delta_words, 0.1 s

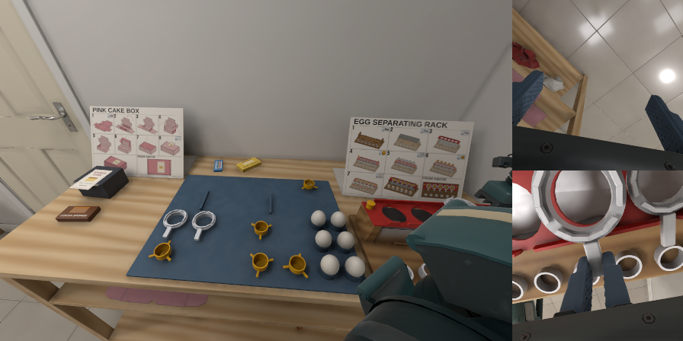R 557 373 293, 0 100 0, 100 0 -8, 13. L -553 304 -84, 0 100 0, -86 0 -51, 110. Base. Head -31 35. Camera 511, 0 58 81, 100 0 0

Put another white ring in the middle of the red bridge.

R down 11 tipaway 0 close 13
